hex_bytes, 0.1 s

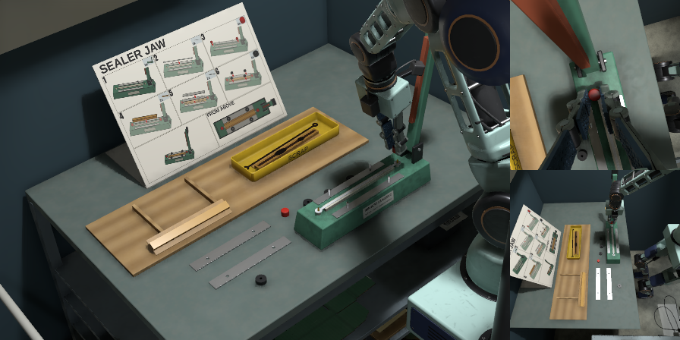R 220 1031 1390, 20 97 17, 62 1 -78, 17. Base. Camera 1151, -5 61 79, 100 8 0

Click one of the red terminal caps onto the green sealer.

7FF80A808800800800EF4800800800
